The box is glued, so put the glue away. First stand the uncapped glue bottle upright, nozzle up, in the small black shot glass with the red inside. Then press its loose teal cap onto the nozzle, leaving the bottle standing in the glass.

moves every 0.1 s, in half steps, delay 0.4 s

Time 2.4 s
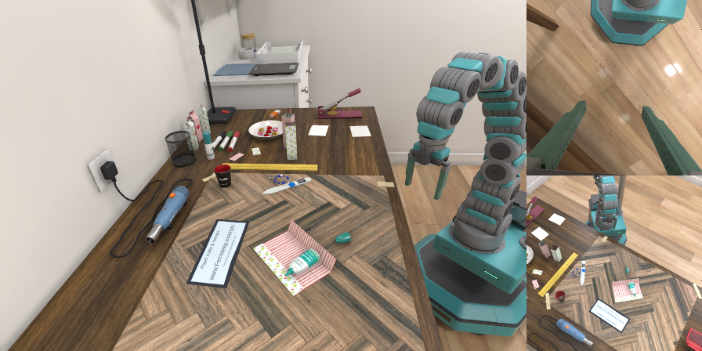C534 R599648440500600500557500418080e649579474

hold
R500496500
R500484500e500484500
R500468502e500466500
R500456502e500456500
R500446500e500454498
R498448500e500456498
R498456502e500458500
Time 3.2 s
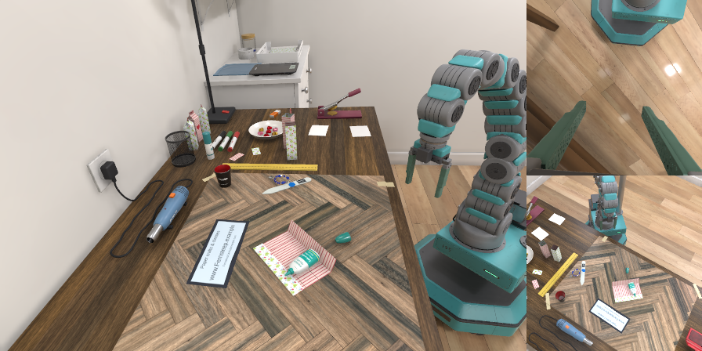C534 R599643440500600500557500418080e649575474

R500458502e500458500
R500458502e500458500
R500458500e500460500
R500462500e500460500
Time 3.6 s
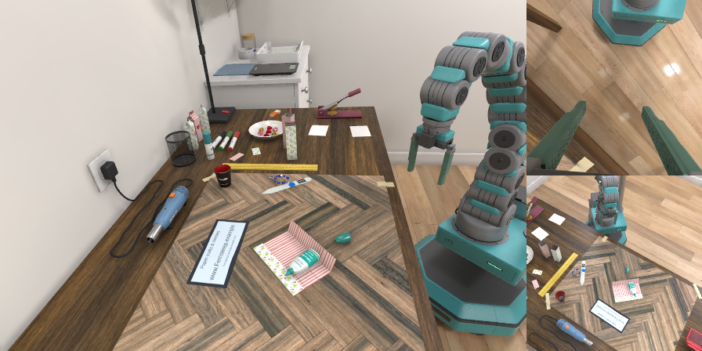C534 R599634440500600500557500418080e649566473

R500470502e500462502
Re501476504
hold
hold
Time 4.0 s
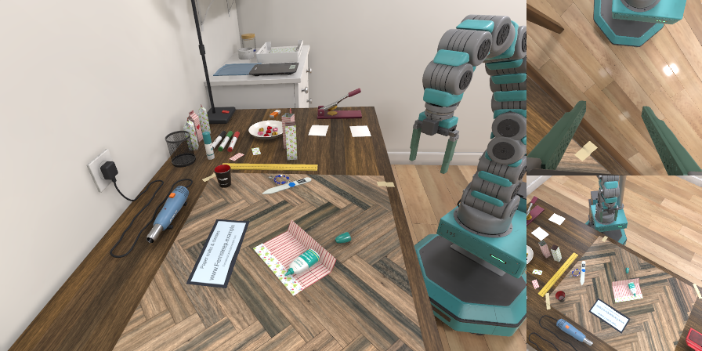C534 R599625440500600500557500418080e649557473

hold
hold
R488494490496512503484
R471490477495526505500
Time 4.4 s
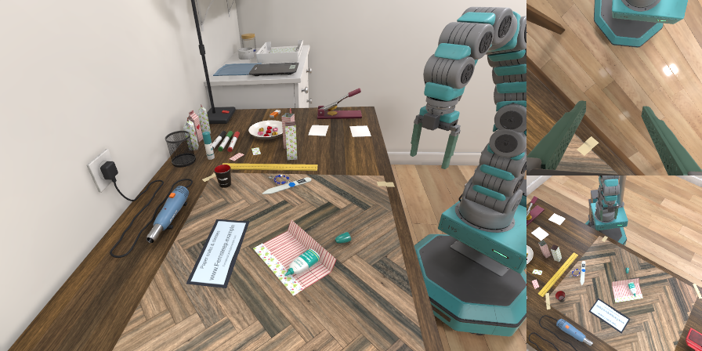C534 R599623440500600500557500418080e649553474

R449486459491546506500
R429484443485564509500
R415482433480576510500
R413486430475582509500
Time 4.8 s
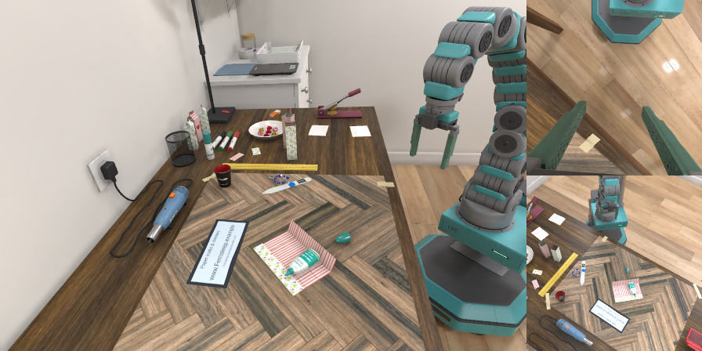C534 R596622438498600498549500413077e648553472

R408488429473584507500
R408490427470584504500
R410494426468582502500
R408492429464580501500
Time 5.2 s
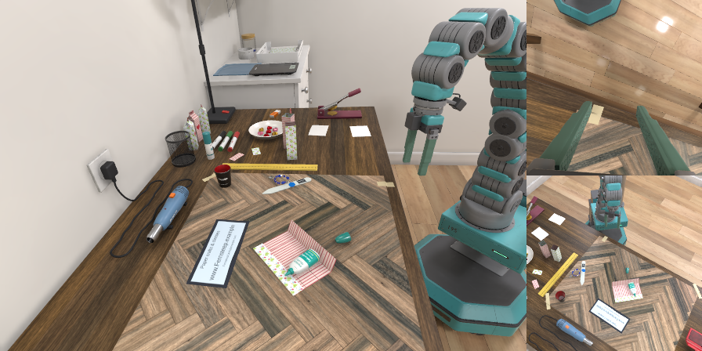C534 R579619424489599489497489401064e639554461

R408494429461580500500
R410496428460580496500
R410496428458578494500
R409498431456576493500
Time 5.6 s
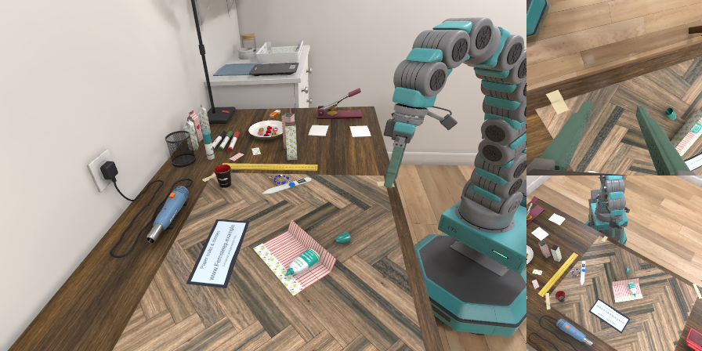C534 R558618408477595478441468426064e628558452

R410500428453574489500
R410500426451572487500
R410506428448570486500
R410510428448568484500
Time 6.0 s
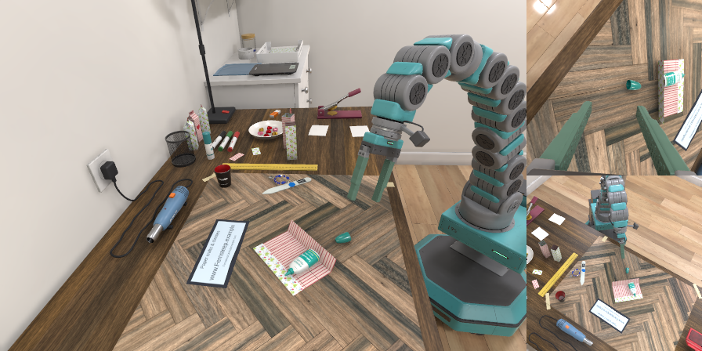C534 R538618393466588468411459482064e615565444

R416514435448564484500
R423520442452556485500
R447518458463540489500
R466514472476524493500
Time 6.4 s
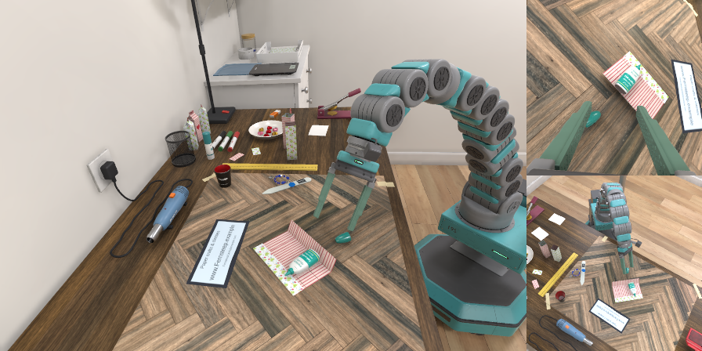C534 R516620375455578457416479549064e601575436

R485502489487512498500
hold
hold
R500496502
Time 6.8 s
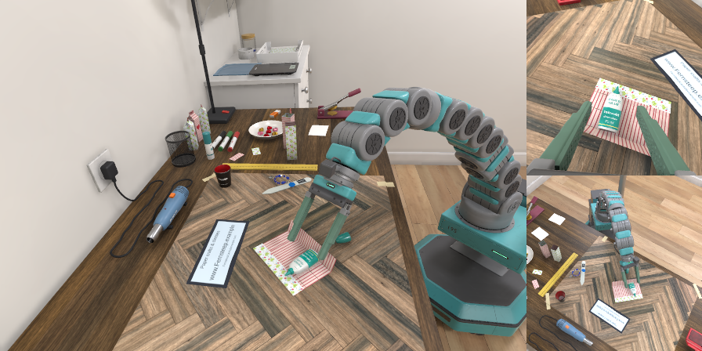C534 R505624366449572452431499572064e593584430

hold
hold
R500494502
R501494504
